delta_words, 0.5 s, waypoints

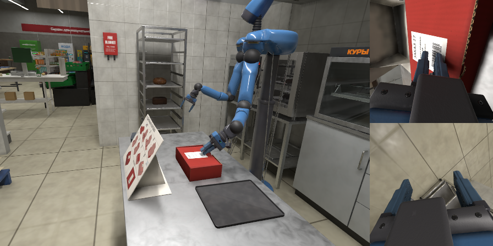R 23 453 1904, -47 88 3, -88 -47 7, 80. L 125 504 1099, -76 64 -7, 64 77 5, 13. Base. Camera 1398, 1 30 95, 100 -4 0

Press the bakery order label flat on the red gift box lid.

R right 0 tipaway 0 L left 24 up 9 near 7 tipaway 0 open 1 B500500500
